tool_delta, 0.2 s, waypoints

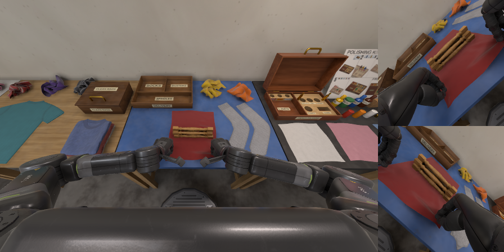R 122 580 245, 0 100 1, -17 -1 99, 0, tips 14 45 123, 22 50 126, 4 52 126, -13 47 122, -28 49 109. L -96 580 248, 0 100 2, -19 2 -98, 0, tips 14 -43 123, 22 -52 126, 4 -49 125, -12 -51 122, -28 -53 109. Base. Head 0 54. Camera 624, 0 82 58, 100 0 0

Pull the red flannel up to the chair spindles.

Rt504518492i498488495m501494497r500500500l500501500 L500500502499500500502t500509501i501491501m499490501r500492500l499491501 B500500500
